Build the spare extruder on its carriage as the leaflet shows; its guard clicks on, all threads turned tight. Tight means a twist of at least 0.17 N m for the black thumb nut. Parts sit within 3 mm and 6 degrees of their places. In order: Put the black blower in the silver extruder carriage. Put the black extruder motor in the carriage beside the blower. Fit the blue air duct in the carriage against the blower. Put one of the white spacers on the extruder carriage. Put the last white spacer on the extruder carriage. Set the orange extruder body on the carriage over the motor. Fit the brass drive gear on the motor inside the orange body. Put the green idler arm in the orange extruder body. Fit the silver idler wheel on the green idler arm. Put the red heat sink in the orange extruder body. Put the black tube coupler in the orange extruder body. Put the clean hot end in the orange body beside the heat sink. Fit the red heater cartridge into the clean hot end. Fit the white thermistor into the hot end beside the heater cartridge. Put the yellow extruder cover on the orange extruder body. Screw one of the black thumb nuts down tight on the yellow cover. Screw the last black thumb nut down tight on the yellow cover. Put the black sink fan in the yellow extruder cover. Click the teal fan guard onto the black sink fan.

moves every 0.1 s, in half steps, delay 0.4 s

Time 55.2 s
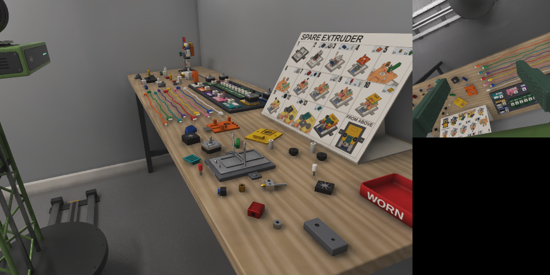C523 R414463481500600500479500598104e342310467

hold
B500499496
B500497485
B500495471
B500492457
B501490446
B501488437
B501487431
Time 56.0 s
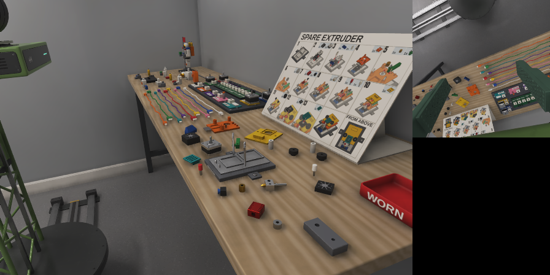C523 R415463478500600500482500598104e343310466

B503487428
B504487429
B504488433
B504490439
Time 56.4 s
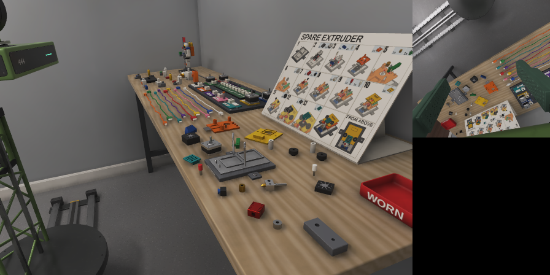C523 R418463456500600500499500600104e345310458

B503492448
B503493461
B503496474
B501498488
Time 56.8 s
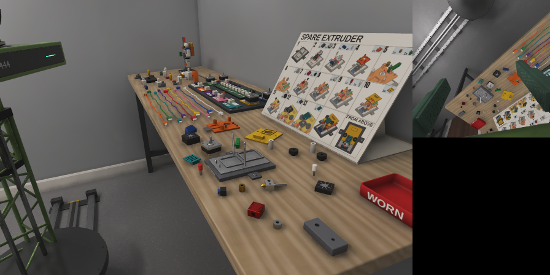C523 R418463430500600500521500598104e347310447

hold
hold
hold
hold
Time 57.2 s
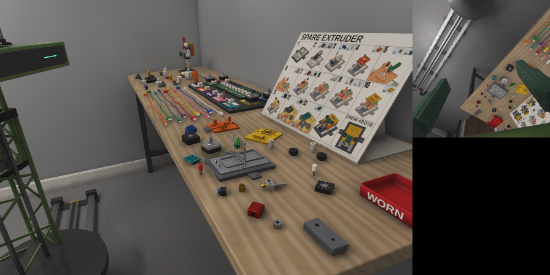C523 R417463417500600500531500595104e347310441

hold
R510508503500502500460
R522518506500504500460
R540536509500506500460
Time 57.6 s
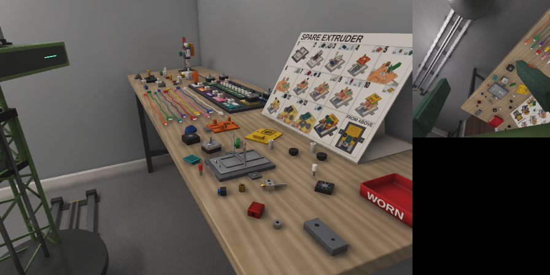C523 R417463417500600500531500595104e347310441

R557552514499510498460
R572564517500514500500
R577570521502516499500
R579576520502516499500
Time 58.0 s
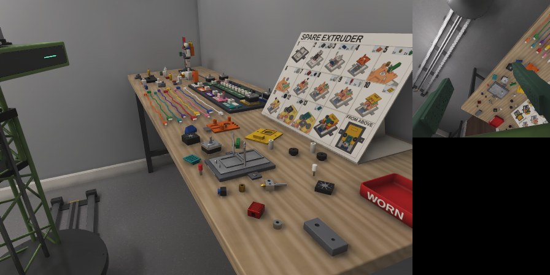C523 R420465418500600500533500594085e351310439

R579578520499516498500
R579582520499518498500
R576584519502518499500
R573586519502518499500
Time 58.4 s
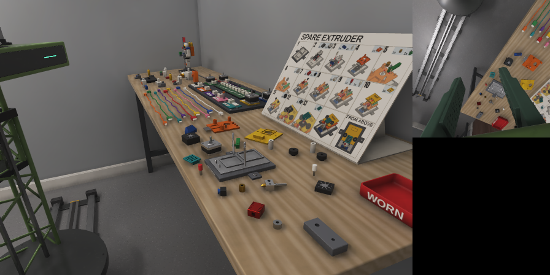C523 R436480422500600500543500590052e377315435

R573590519499520498500
R572594520499522498500
R570596519502522499500
R565600515502522499500
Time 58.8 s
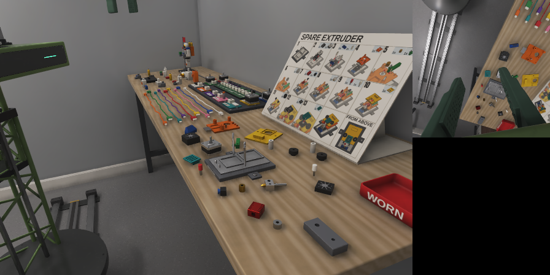C523 R453499426500600500555500584052e408325432

R560602514500524497500
R554606514499524498500
R547608511500526500500
R540608509500526500500
